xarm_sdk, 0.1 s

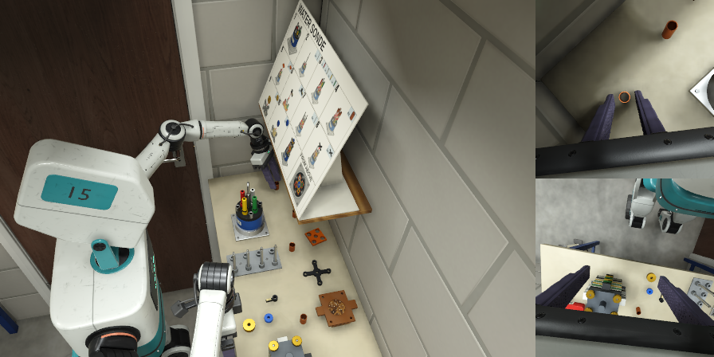R 295 -195 262, 0 0 -100, 0 100 0, 128. L 607 472 36, 27 -21 -94, -61 -80 0, 38. Base. Camera 280 -642 1254, 18 67 -72, 97 -25 1
right.set_servo_cartesian([295.1, -194.6, 262.0, 180.0, 0.0, -180.0])
right.set_gripper_position(850)
left.set_servo_cartesian([606.9, 472.1, 35.5, 179.7, -20.2, -37.2])
left.set_gripper_position(255)
base.move(0.0, 0.0, 0.0)

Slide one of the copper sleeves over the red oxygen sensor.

right.set_servo_cartesian([295.0, -194.8, 262.0, 179.9, 0.0, -180.0])
left.set_servo_cartesian([606.9, 472.1, 29.5, 179.8, -20.2, -37.3])
left.set_gripper_position(2)
